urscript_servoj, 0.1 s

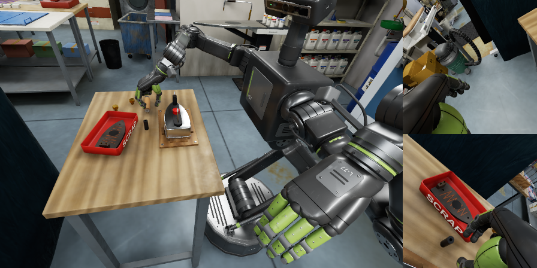R joints 102 38 -91 112 -114 83 -104, 499 -107 968, -1 -1 -100, 100 -1 -1, 32, tips 15 23 124, 24 71 126, 6 70 125, -10 40 66, -22 39 59. L joints -25 77 85 120 87 -115 27, 270 479 1099, 1 0 -100, -97 -26 -1, 96, tips 15 12 123, 21 -106 124, 4 -106 125, -13 -107 122, -28 -104 102. Torso joints 336. Base. Camera 462 596 1406, -20 -73 -65, -98 20 6
servoj([1.7828, 0.6564, -1.5897, 1.9556, -1.9977, 1.4570, -1.8095]) # right
rq_move(169) # right
set_thumb([0.015, 0.023, 0.124]) # right
set_index([0.024, 0.071, 0.126]) # right
set_middle([0.006, 0.070, 0.125]) # right
set_ring([-0.010, 0.040, 0.066]) # right
set_little([-0.022, 0.039, 0.059]) # right
servoj([-0.4363, 1.3461, 1.4766, 2.0946, 1.5126, -2.0070, 0.4677]) # left
rq_move(0) # left
set_thumb([0.015, 0.012, 0.123]) # left
set_index([0.021, -0.106, 0.124]) # left
set_middle([0.004, -0.106, 0.125]) # left
set_ring([-0.013, -0.107, 0.122]) # left
set_little([-0.028, -0.104, 0.102]) # left
set_torso([0.336])
set_base([0.000, 0.000, 0.0000])

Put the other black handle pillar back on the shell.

servoj([1.7246, 0.6121, -1.6171, 1.8698, -2.0611, 1.3911, -1.8199]) # right
set_index([0.024, 0.071, 0.125]) # right
set_ring([-0.010, 0.040, 0.065]) # right
set_little([-0.021, 0.040, 0.059]) # right
servoj([-0.4360, 1.3464, 1.4768, 2.0948, 1.5135, -2.0075, 0.4685]) # left
set_base([0.000, 0.000, -0.0002])
